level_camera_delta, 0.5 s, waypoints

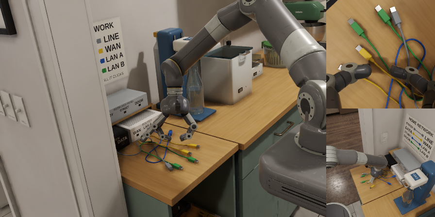R -15 609 1132, -8 95 -31, -100 -9 -3, 31, tips 0 -28 158, 30 124 157, 0 26 160, -30 125 157. Base. Camera 662, -4 38 92, 99 10 0

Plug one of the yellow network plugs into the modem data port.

R518502500500466500499t500500500i500501499m500499500r500500500 B500500500
